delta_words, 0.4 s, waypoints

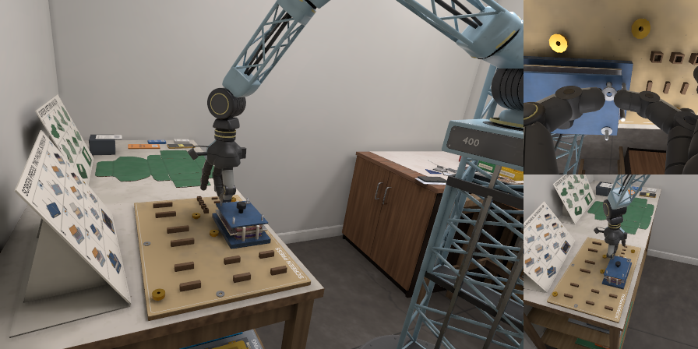R -85 380 870, 0 100 0, -39 0 92, 9, tips 0 -19 158, 30 100 173, 0 14 160, -30 100 173. Camera 472, 3 32 95, 100 -9 0

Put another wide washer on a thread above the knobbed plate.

R down 9 close 9t500504498i500500500m500495497r500500500
